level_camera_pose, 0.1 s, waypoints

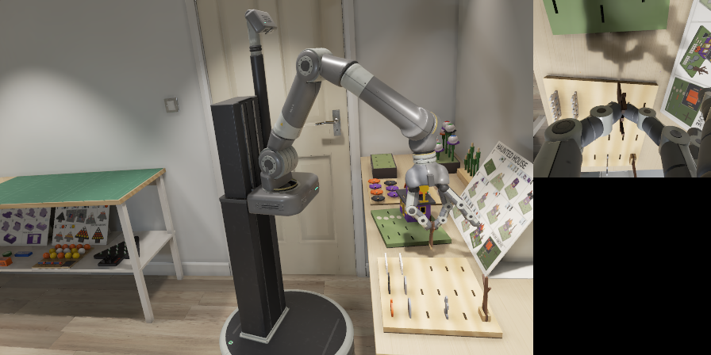R 410 521 1019, 6 99 -14, 98 -8 -16, 0, tips 0 -12 175, 30 105 172, 0 9 178, -30 106 172. Base. Camera 649, -4 31 95, 99 12 0
R603630505506599486598492484000t500500500i500500500m500500500r500500500 B500500500

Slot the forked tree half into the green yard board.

R610630523506599487599492489000t500513494i500494503m500480490r500498501
